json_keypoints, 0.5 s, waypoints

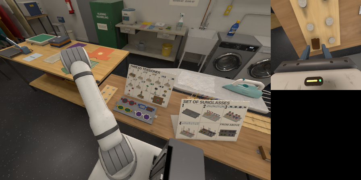R 508 -348 904, -1 0 -100, -98 21 1, 40. Base. Head -69 46. Camera -47 74 1634, 25 -65 -72, -93 -36 0
{"arm": {"points": [508.8, -348.4, 1023.6, 537.4, -354.2, 903.4, 478.3, -341.6, 903.9]}, "base": [0.0, 0.0, 0.000], "head": [-1.204, 0.803]}

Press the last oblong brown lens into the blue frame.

{"arm": {"points": [507.7, -348.9, 1002.1, 537.5, -354.2, 882.1, 478.3, -342.0, 882.1]}}
